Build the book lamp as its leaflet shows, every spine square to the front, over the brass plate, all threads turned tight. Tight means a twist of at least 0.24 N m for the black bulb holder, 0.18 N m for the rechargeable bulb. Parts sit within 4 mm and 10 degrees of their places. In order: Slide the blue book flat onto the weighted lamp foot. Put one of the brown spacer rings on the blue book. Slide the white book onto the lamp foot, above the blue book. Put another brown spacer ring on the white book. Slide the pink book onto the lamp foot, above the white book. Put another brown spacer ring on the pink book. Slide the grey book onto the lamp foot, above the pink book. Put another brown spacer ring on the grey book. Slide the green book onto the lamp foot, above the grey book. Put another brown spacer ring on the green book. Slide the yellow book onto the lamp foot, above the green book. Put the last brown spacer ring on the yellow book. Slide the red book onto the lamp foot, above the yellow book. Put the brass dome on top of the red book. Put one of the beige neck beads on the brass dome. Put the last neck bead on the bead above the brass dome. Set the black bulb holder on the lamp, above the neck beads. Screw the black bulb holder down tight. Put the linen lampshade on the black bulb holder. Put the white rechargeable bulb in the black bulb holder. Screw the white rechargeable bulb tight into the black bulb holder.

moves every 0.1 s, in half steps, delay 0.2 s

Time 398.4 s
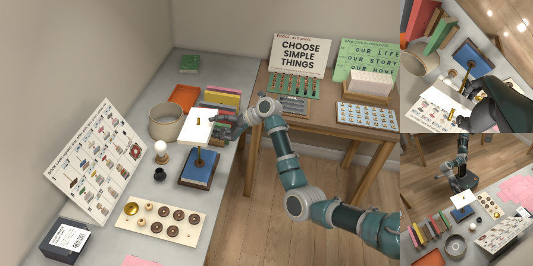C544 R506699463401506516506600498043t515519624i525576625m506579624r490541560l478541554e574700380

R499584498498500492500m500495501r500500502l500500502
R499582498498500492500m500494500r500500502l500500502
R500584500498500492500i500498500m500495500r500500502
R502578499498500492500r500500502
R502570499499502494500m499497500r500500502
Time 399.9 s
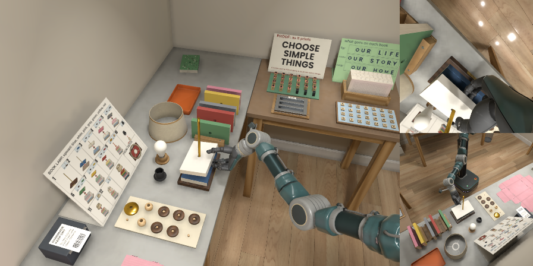C544 R506739463403518516517598495042t515518624i524576626m507575626r490540566l478540559e578706378

R520510495
R525504492
R530498489
R535492489
R541480488504496498500m500500501e526518498
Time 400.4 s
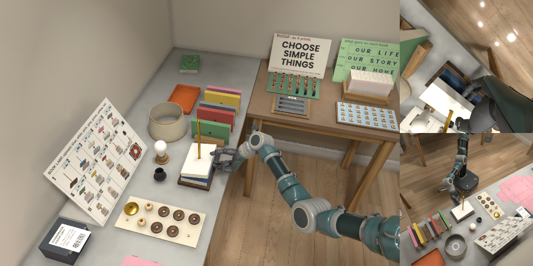C544 R511742462403518516517598495042t515518624i524576626m507575625r490540566l478540559e581709376

R546474484507490496500
R538466486513482491500
R523464488516478487500
R511464490518476487500
R504470487517478489500
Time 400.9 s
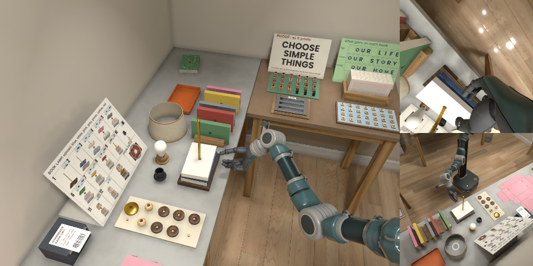C544 R520735459403522507523597505042t515518624i524576626m507575626r490540566l478540559e587713376

R503474487513482491500
R502480490508488494500
R502488495505494497500
hold
hold
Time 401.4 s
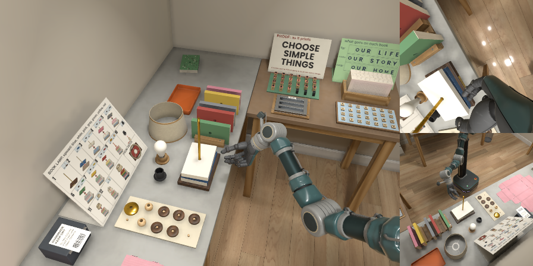C544 R520730457404529497528594519042t515518624i524576626m507575626r490540566l478540559e589712377

hold
hold
hold
R502500499
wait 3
Rt500499500i500501500
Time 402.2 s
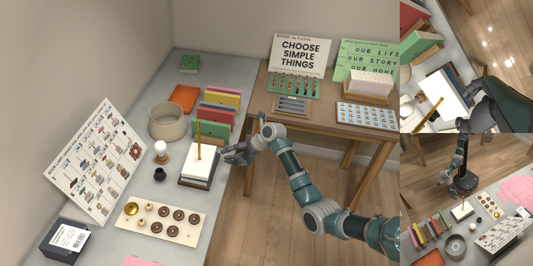C544 R520730457404529497528594519042t515518624i524576626m507575626r490540566l478540559e589712377

Rt500493501i498509501m499491495
Rt500482501i496519501m498477479
Rt500476500i494521499m499471461
Rt500478498i494518497m501481458
Ri495512497m501493477
Ri498506498m501499490
Rt500498499m500500496
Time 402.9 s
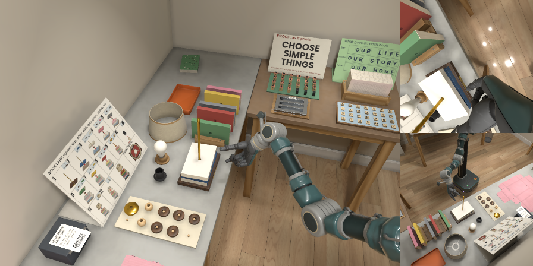C544 R520730457404529497528594519066t515491624i517602625m506544580r490540566l478540559e589712377

hold
hold
hold
hold
R499490494504494496500t500511502i499488502
